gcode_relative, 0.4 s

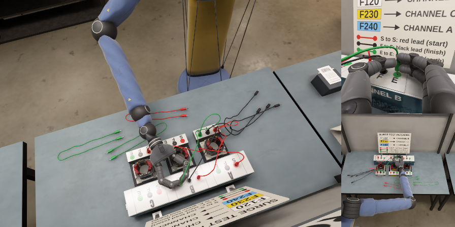R 1028 -409 134, 91 41 -3, 41 -91 -1, 2, tips 0 -15 159, 15 7 161, -15 12 160. Base. Camera 1163 -426 992, -46 2 -89, 14 99 -5

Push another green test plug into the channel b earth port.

G91 G1 X-1.2 Y-0.4 Z-9.2 A0.0 B0.0 C0.0 S0.0
